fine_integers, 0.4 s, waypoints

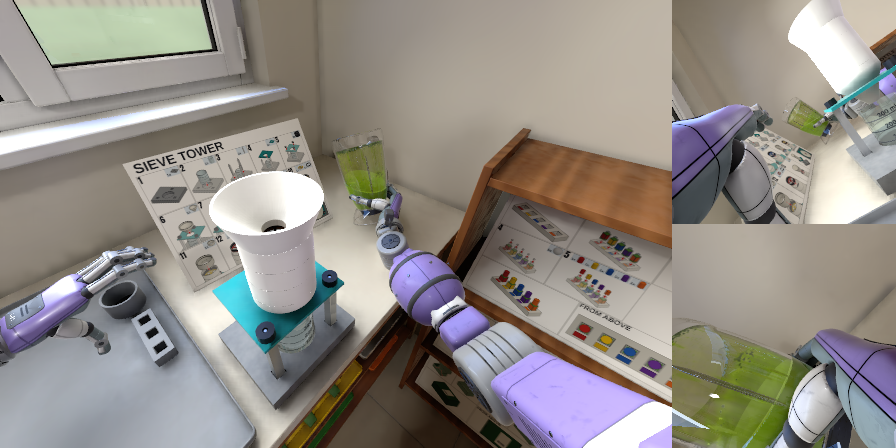R 756 -312 111, 94 33 5, 33 -94 1, 96, tips 13 -14 121, 20 104 125, 2 97 126, -12 95 121. L 529 213 120, 35 -61 -71, -36 61 -71, 96, tips 16 36 106, 21 -130 107, 4 -131 108, -13 -131 105. Base. Head -18 39. Camera 180 -27 506, 74 -24 -63, -31 -95 0
75568,-31248,11055,-19823,-3476,-20937,9600,1317,-1428,12138,1991,10425,12464,179,9736,12580,-1232,9521,12131,52905,21330,11955,-7079,26470,-10948,9600,1564,3625,10609,2079,-12994,10684,415,-13066,10794,-1264,-13097,10475,0,0,0,-3116,6859

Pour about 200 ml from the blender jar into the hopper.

75473,-31218,11463,-19777,-3486,-20994,8508,1744,611,12453,1982,8924,12858,479,8236,12480,-1225,9528,12126,52839,21377,11981,-7073,26462,-10953,9600,1577,3659,10566,2095,-13060,10667,420,-13025,10757,-1259,-13097,10472,-2,4,0,-3112,6859
